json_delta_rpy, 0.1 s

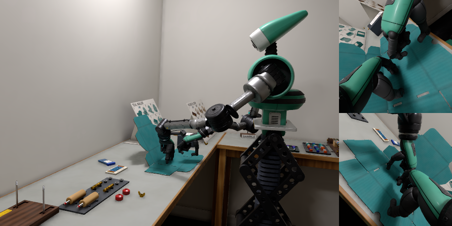R 396 41 840, 13 2 -99, 97 21 13, 25, tips 16 19 106, 17 74 108, 6 44 75, -10 40 66, -21 39 60. L 487 75 817, 2 0 -100, 3 100 0, 48, tips 15 -15 124, 24 -79 125, 7 -79 125, -10 -40 66, -22 -39 59. Base. Camera 128 1681 1292, 22 -97 -14, -97 -23 5

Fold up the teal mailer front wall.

{"right": {"position": {"x": -3.3, "y": 2.3, "z": -1.1}}, "left": {"grip": 0.54}}
